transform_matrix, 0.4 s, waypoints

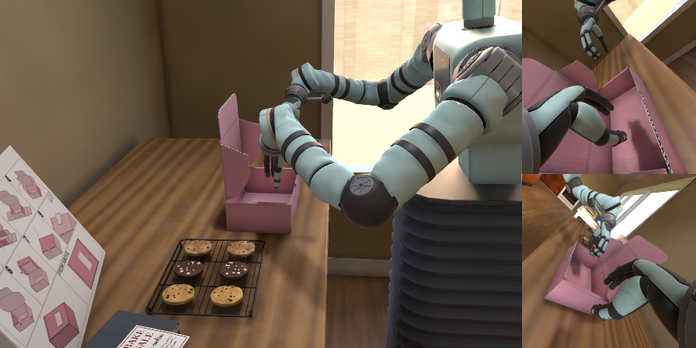R 466 -179 946, 15 34 -93, 35 86 37, 40, tips 13 13 105, 18 65 106, 3 66 105. L 471 45 912, 4 -11 -99, -32 94 -11, 40, tips 12 -13 105, 18 -66 105, 4 -66 106. Base. Camera 327 1194 1378, 14 -92 -37, -99 -14 -3
right matrix: -0.923 0.355 0.148 0.466 0.384 0.859 0.339 -0.179 -0.007 0.370 -0.929 0.946; gripper: 0.040; thumb: 0.013 0.013 0.105; index: 0.018 0.065 0.106; middle: 0.003 0.066 0.105
left matrix: -0.945 -0.324 0.041 0.471 -0.326 0.939 -0.107 0.045 -0.004 -0.114 -0.993 0.912; gripper: 0.040; thumb: 0.012 -0.013 0.105; index: 0.018 -0.066 0.105; middle: 0.004 -0.066 0.106
base: 0.000 0.000 0.000

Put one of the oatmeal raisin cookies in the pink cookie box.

right matrix: -0.924 0.353 0.145 0.466 0.381 0.860 0.339 -0.178 -0.005 0.369 -0.929 0.945; thumb: 0.012 0.013 0.104; index: 0.018 0.066 0.106
left matrix: -0.967 -0.243 0.069 0.461 -0.253 0.935 -0.248 0.165 -0.004 -0.258 -0.966 0.954; thumb: 0.013 -0.013 0.105; middle: 0.004 -0.067 0.106
